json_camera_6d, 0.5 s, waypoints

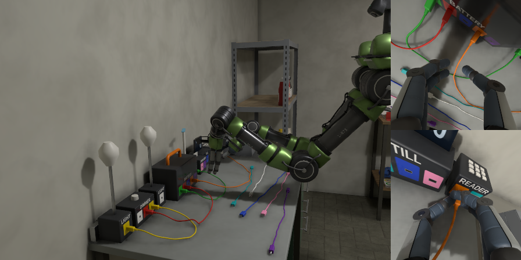R 123 126 1777, -73 39 56, 16 -70 69, 0, tips 0 -9 144, 12 -2 142, -12 12 147. L 67 160 1350, -13 98 18, -11 -19 97, 23, tips 0 21 146, 12 -19 147, -12 -19 147. Base. Camera 526, -4 -98 -20
{"right": {"position": [0.123, 0.126, 1.777], "rotation": [-0.665, -0.594, -0.452, 0.157, -0.703, 0.693], "gripper": 0.000, "thumb": [0.000, -0.009, 0.144], "index": [0.012, -0.002, 0.142], "middle": [-0.012, 0.012, 0.147]}, "left": {"position": [0.067, 0.160, 1.350], "rotation": [-0.986, -0.103, -0.133, -0.111, -0.193, 0.975], "gripper": 0.023, "thumb": [0.000, 0.021, 0.146], "index": [0.012, -0.019, 0.147], "middle": [-0.012, -0.019, 0.147]}, "base": [0.000, 0.000, 0.000]}

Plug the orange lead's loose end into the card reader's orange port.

{"right": {"position": [0.102, 0.128, 1.785], "rotation": [-0.664, -0.595, -0.453, 0.158, -0.704, 0.693], "gripper": 0.000, "thumb": [0.000, 0.021, 0.123], "index": [0.012, -0.021, 0.130], "middle": [-0.012, -0.025, 0.123]}, "left": {"position": [0.067, 0.160, 1.351], "rotation": [-0.986, -0.102, -0.132, -0.111, -0.193, 0.975], "gripper": 0.023, "thumb": [0.000, 0.021, 0.146], "index": [0.012, -0.020, 0.147], "middle": [-0.012, -0.019, 0.147]}, "base": [0.000, 0.000, 0.000]}
